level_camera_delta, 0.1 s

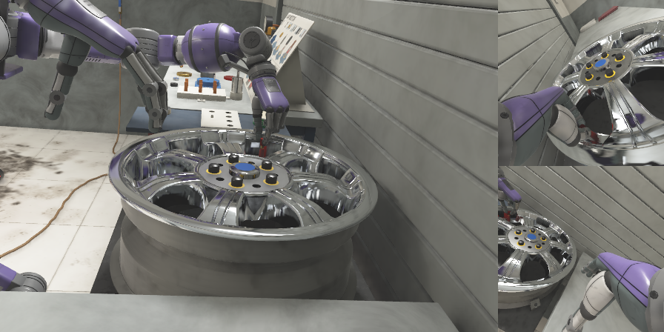R -154 154 507, 0 100 0, 100 0 9, 96, tips 15 -12 123, 21 106 124, 4 106 125, -13 107 122. L 66 319 974, 0 100 -1, -48 1 88, 0, tips 20 -35 124, 16 -56 125, 7 -44 63, -10 -43 56. Base. Camera 1197, 4 37 93, 99 -10 0

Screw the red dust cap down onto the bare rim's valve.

R500500500 L499499500500503500501t494489497i502512495m500499500r500499500 B500500500
